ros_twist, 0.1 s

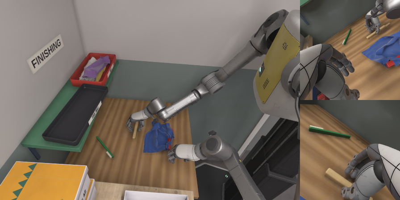R 644 23 28, 8 10 -99, 94 32 11, 29, tips 15 28 134, 25 73 135, 7 73 135, -11 74 131. L 341 182 137, 5 -12 -99, -99 -12 -3, 40, tips 14 -23 134, 25 -79 135, 7 -79 135, -11 -79 131. Base. Camera 363 647 885, 22 -71 -66, -94 -33 4

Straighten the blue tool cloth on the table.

right_twist: {linear: {x: -0.004, y: 0.000, z: 0.085}, angular: {x: 0.00, y: 0.00, z: 0.00}}
right_gripper: {position: 0.029}
right_thumb: {thumb_x: 0.000, thumb_y: 0.000, thumb_z: 0.000}
right_index: {index_x: 0.000, index_y: 0.000, index_z: 0.000}
right_middle: {middle_x: 0.000, middle_y: 0.000, middle_z: 0.000}
right_ring: {ring_x: 0.000, ring_y: 0.000, ring_z: 0.000}
left_twist: {linear: {x: 0.000, y: 0.000, z: 0.000}, angular: {x: 0.00, y: 0.00, z: 0.00}}
left_gripper: {position: 0.040}
left_thumb: {thumb_x: 0.000, thumb_y: 0.000, thumb_z: 0.000}
left_index: {index_x: 0.000, index_y: 0.000, index_z: 0.000}
left_middle: {middle_x: 0.000, middle_y: 0.000, middle_z: 0.000}
left_ring: {ring_x: 0.000, ring_y: 0.000, ring_z: 0.000}
cmd_vel: {linear: {x: 0.000, y: 0.000}, angular: {z: 0.00}}
